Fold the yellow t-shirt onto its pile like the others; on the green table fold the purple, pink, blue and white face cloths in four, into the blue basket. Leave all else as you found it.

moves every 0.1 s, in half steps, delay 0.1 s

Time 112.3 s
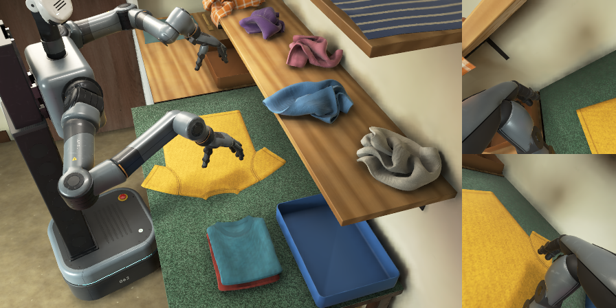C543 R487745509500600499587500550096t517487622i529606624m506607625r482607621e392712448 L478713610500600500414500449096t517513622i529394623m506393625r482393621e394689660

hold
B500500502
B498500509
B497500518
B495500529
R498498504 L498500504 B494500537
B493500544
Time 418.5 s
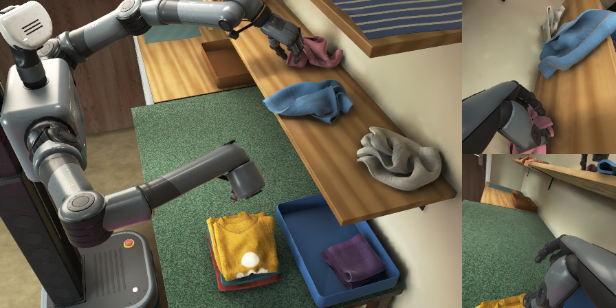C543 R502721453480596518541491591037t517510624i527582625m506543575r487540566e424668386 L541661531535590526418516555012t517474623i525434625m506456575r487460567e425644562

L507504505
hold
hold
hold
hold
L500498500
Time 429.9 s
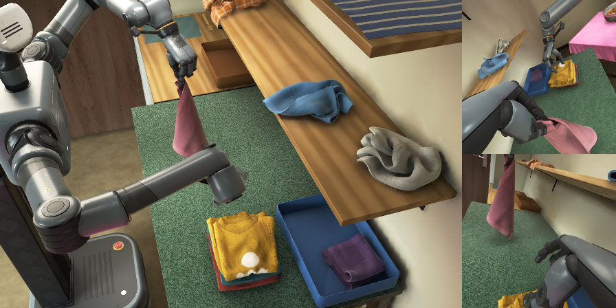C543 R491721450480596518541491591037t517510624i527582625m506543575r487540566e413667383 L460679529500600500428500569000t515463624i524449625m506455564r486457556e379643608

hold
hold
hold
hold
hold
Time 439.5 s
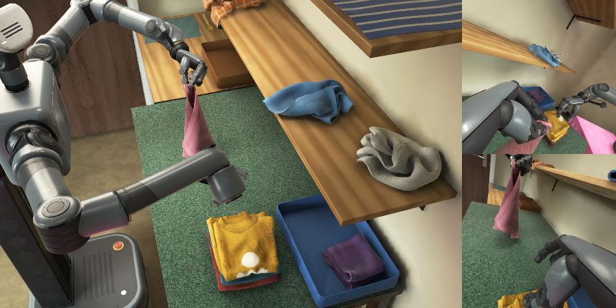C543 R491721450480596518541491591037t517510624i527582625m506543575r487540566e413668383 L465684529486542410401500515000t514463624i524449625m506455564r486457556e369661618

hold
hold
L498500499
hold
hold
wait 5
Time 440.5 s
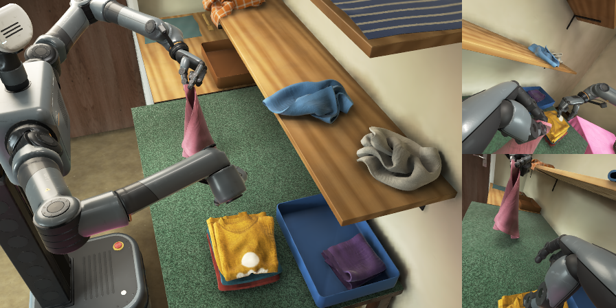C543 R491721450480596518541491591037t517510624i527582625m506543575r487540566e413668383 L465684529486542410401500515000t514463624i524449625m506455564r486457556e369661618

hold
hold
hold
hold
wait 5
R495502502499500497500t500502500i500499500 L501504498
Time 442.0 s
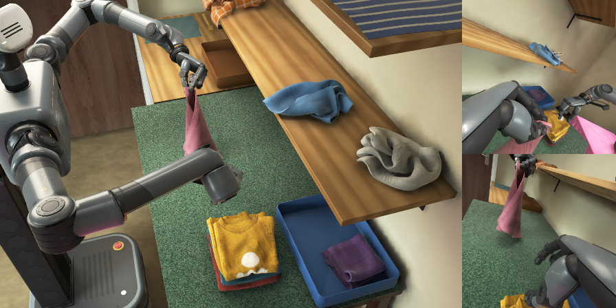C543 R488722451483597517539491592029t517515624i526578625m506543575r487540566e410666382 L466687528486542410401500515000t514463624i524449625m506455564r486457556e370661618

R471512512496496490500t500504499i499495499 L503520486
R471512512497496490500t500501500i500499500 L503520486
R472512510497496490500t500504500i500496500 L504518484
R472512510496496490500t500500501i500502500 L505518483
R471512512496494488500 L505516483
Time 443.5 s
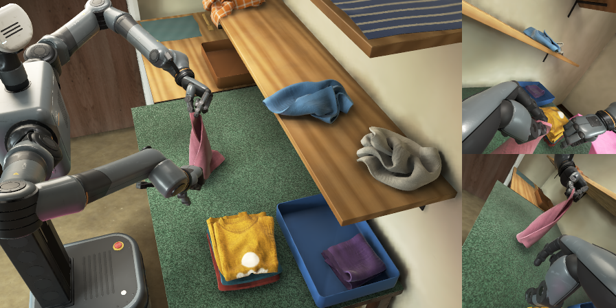C543 R466733460513599507524491597025t517518624i526575625m506543575r487540566e395651380 L470700513486542410401500515000t514463624i524449625m506455564r486457556e383663613

R480508507499496493500 L504504484
R485506505499498493500 L505504489
R490506504e498488506 L501504492
Re502490505 L502500496
R497502501
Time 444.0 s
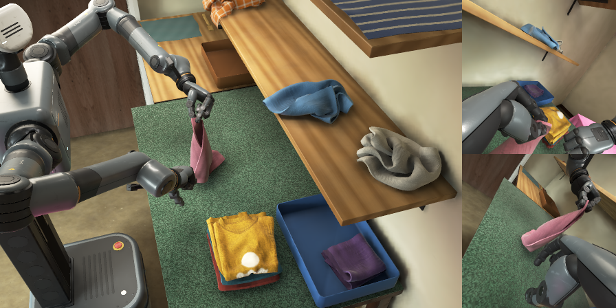C543 R461735462519598505521491597025t517518624i526575625m506543575r487540566e393648381 L471701509486542410401500515000t514463624i524449625m506455564r486457556e386662611

L500500500
hold
hold
hold
hold
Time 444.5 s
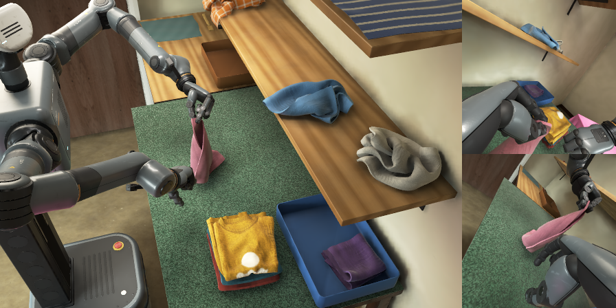C543 R461735462519598505521491597025t517518624i526575625m506543575r487540566e393647381 L471701509486542410401500515000t514463624i524449625m506455564r486457556e386661610

hold
hold
hold
hold
hold
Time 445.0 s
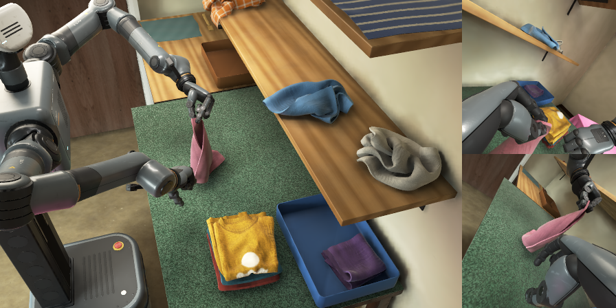C543 R461735462519598505521491597025t517518624i526575625m506543575r487540566e393647381 L471701509486542410401500515000t514463624i524449625m506455564r486457556e386661610

hold
hold
hold
hold
hold
hold
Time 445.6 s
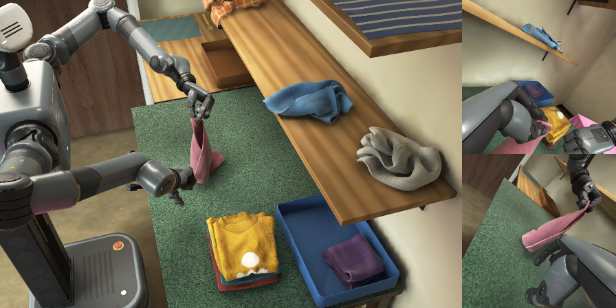C543 R461735462519598505521491597025t517518624i526575625m506543575r487540566e393647381 L471701509486542410401500515000t514463624i524449625m506455564r486457556e386661610

R500504504498500499500t500506500i500496500
R500510506e509500504
R500518511496500498500i500496500e515500506
R498522514497500497500e518512503
R498526521497500497500t500506499i499494499m500500499r500500499e517544485
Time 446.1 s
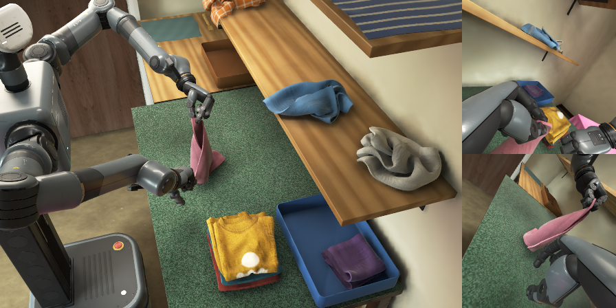C543 R461738464519598503521493598018t517523624i526571625m506543575r487540566e395648382 L471701509486542410401500515000t514463624i524449625m506455564r486457556e386662610

R497532524497498497500t500501500i500499500m500500501r500500501e515590469
R498538525495500496500t500506499i499494499m500500499r500500499
R501540529494500493500t500498501i500501501m500500501r500500501
R500536537490500492500t500498500
R496532542489500489500
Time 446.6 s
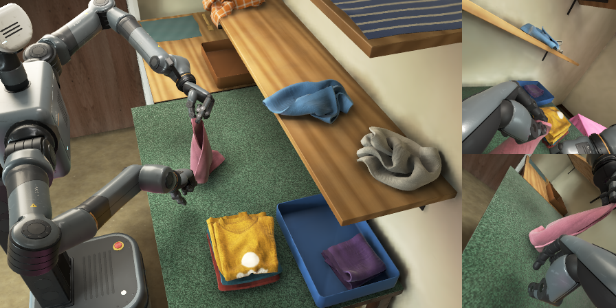C543 R460748471523597498520497598012t517526624i525567625m506543575r487540566e399674376 L471701508486543411401500515000t514463624i524449625m506455564r486457556e386661610

R494518536495498485500
R494506526499496482500
R493502517500496485500e484558507
R494500515501496487500e471584512
R498500516501496487500e450632533
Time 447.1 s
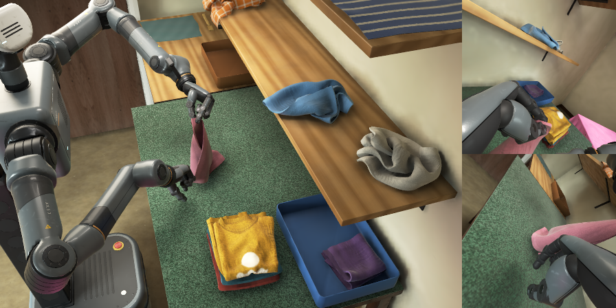C543 R459752478535594495518498598015t517524623i525568625m506543575r487540567e400696378 L471701509486542410401500515000t514463624i524449625m506455564r486457556e386661610

R499500513500498489500e424668564
R496500509500498489500e409668597
R495500511499498487500e413634607
R496500516498498484500e426596602
R496500520499498482500e436564588
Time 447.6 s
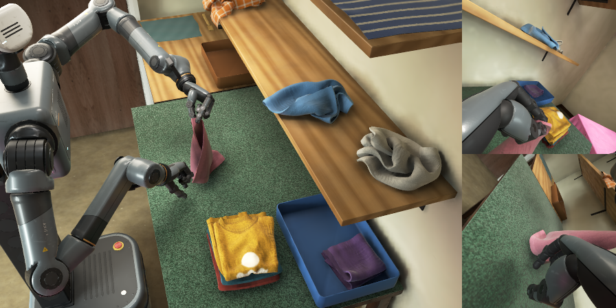C543 R459752482546589496516496599015t517524623i525568625m506543575r487540567e380735397 L471701509486542410401500515000t514463624i524449625m506455564r486457556e386662610

R494502519499496480500e444540568
R494502519499496480500e456520540
R495500517499498480500e467506517
R495502517499496480500e472500504
R493504517499496480500
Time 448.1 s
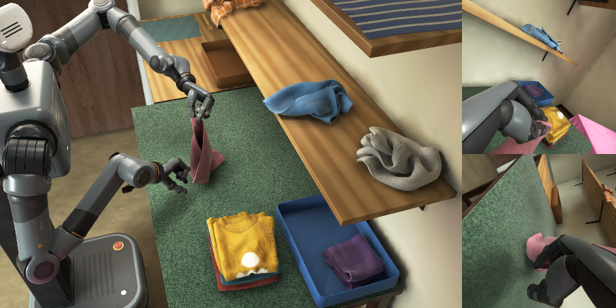C543 R458752487561579497512495599015t517524623i525568625m506543575r487540567e366745412 L471701509486542410401500515000t514463624i524449625m506455564r486457556e386661610

R494502515499496480500
R495502513500496483500
R497502512500496483500
R497504512499498480500
R495502511499498480500
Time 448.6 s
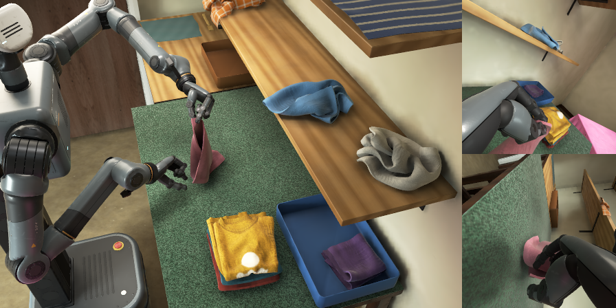C543 R457753491574567499507494600015t517524623i525568625m506543575r487540567e359744412 L471701509486542410401500515000t514463624i524449625m506455564r486457556e386662610

R494502509501496481500
R498502506499496480500
R498504504499496482500
R498502504500496485500
R499502502501498487500
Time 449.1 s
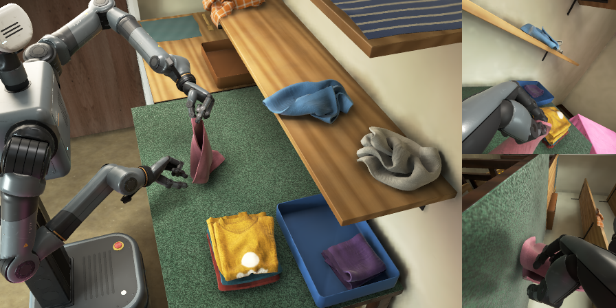C543 R456753493585553502502494600015t517524623i525568625m506543575r487540567e352743412 L471701509486542410401500515000t514463624i524449625m506455564r486457556e386662610

R499502502500498489500
R497502501499498491500
R498500499500498494500
R500500500500500496500
hold
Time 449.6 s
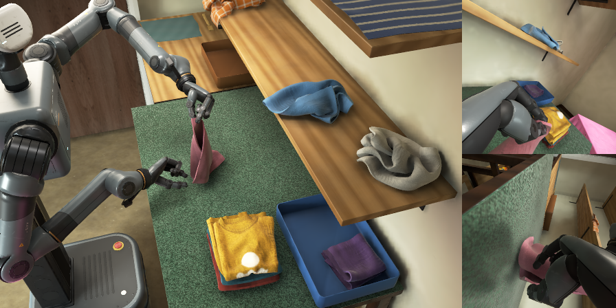C543 R456753493589546503500493600015t517524623i525568625m506543575r487540567e349741412 L471701509486542410401500515000t514463624i524449625m506455564r486457556e386662610

R500500500501500498500
hold
hold
R504502495
R507502492
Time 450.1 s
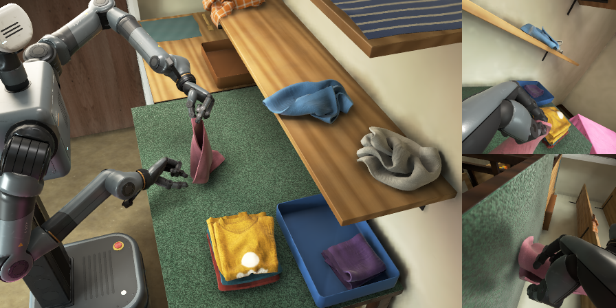C543 R456753493589545503500493600015t517524623i525568625m506543575r487540567e348741412 L471701509486542410401500515000t514463624i524449625m506455564r486457556e386661610

R513504490
R517504490
R520504493
R522502498
R523502503
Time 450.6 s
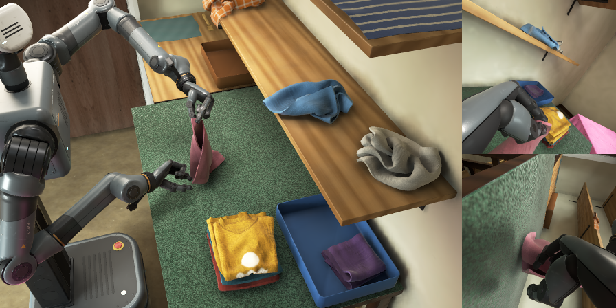C543 R461754491589545503500493600015t517524623i525568625m506543575r487540567e352741410 L471701509486542410401500515000t514463624i524449625m506455564r486457556e386661610

R521502506
R521502506
R519500506
R516500504
R512500503
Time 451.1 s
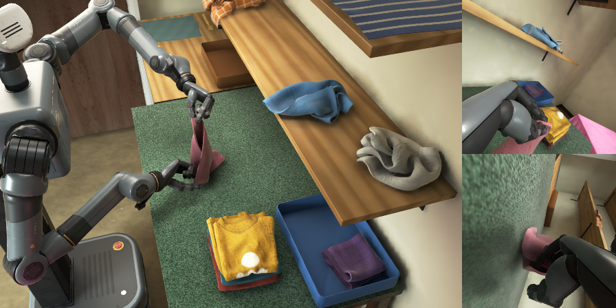C543 R467754492589545503500493600015t517524623i525568625m506543575r487540567e359744411 L471701509486542410401500515000t514463624i524449625m506455564r486457556e386661610

R506500502
R502500501
hold
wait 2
R498498504
R498498506
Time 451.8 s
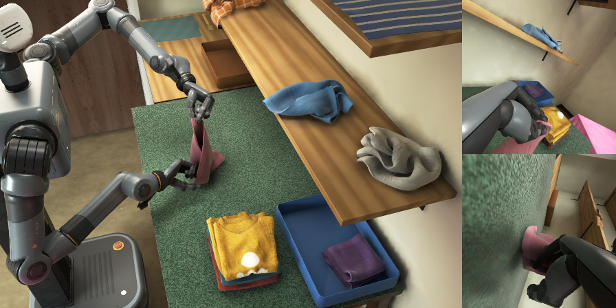C543 R468755493589545503500493600015t517524623i525568625m506543575r487540567e360744411 L471701509486542410401500515000t514463624i524449625m506455564r486457556e386661610

R498498506
R498500506
R498500506
R496500505
hold
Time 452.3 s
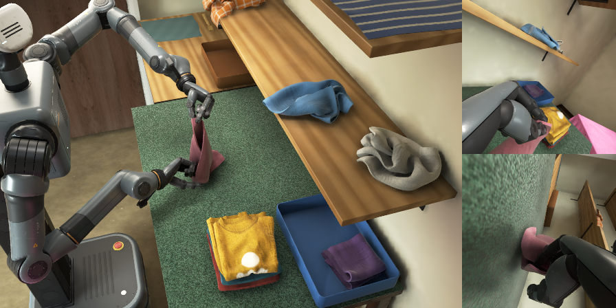C543 R467754494589545503500493600015t517524623i525568625m506543575r487540567e360745412 L471701509486542410401500515000t514463624i524449625m506455564r486457556e386661610

hold
R500498500
hold
hold
R504500502
R507502505e505504509
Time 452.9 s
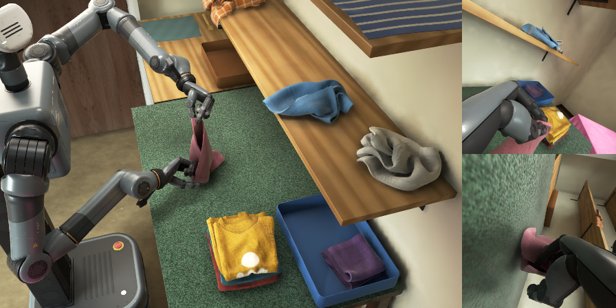C543 R467754494589545503500493600015t517524623i525568625m506543575r487540567e360745413 L471701509486542410401500515000t514463624i524449625m506455564r486457556e386661610

R509502506e507506509
R509500506e509504506
R507500505e509504506
R507500503e507502505
hold
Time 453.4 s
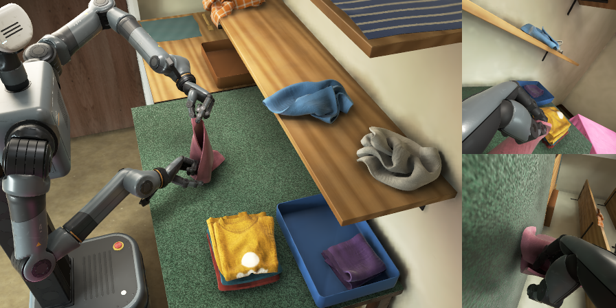C543 R469754496589545503500493600015t517524623i525568625m506543575r487540567e362746414 L471701509486542410401500515000t514463624i524449625m506455564r486457556e386662610

hold
hold
hold
hold
hold
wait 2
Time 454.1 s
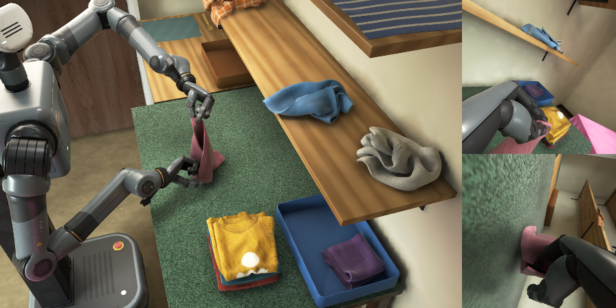C543 R470755496589545503500493600015t517524623i525568625m506543575r487540567e362746415 L471701509486542410401500515000t514463624i524449625m506455564r486457556e386661610

hold
hold
R501500503t500502500i500496499
R500502504t500505500i499494499
R500502504i500495500
R500500504t500504500i500496500
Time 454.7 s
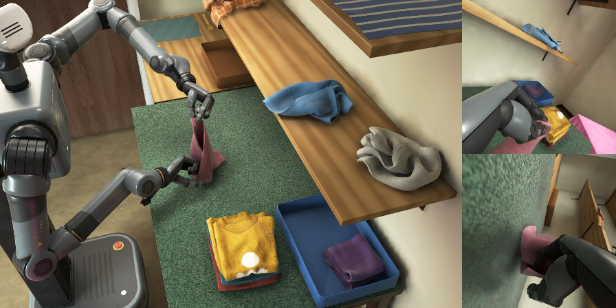C543 R470755496589545503500493600012t517526623i525565625m506543575r487540567e363746415 L471701509486542410401500515000t514463624i524449625m506455564r486457556e386661610

R500500504t500503500i500496500
Rt500503500i500495500
R499500502t500504500
Rt500504500i500496500
Rt500504500i500495500
